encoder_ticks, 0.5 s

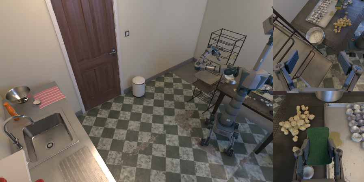R joints 77 86 -123 115 -22 23 -111, 336 -282 830, 31 75 -58, 93 -38 0, 45. L joints -4 80 32 115 124 -80 118, 384 345 1160, 30 -69 -66, -95 -13 -29, 96. Torso joints 376. Base. Camera -1864 485 2256, 67 34 -66, 45 -89 0
2929,3025,653,3361,1798,2306,781,45,2000,2956,2415,3360,3460,1134,3391,96,376,0,0,2048

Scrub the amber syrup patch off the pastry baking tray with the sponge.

2853,2897,725,3110,1922,2457,663,43,2000,2953,2418,3362,3459,1132,3392,96,376,0,0,2048
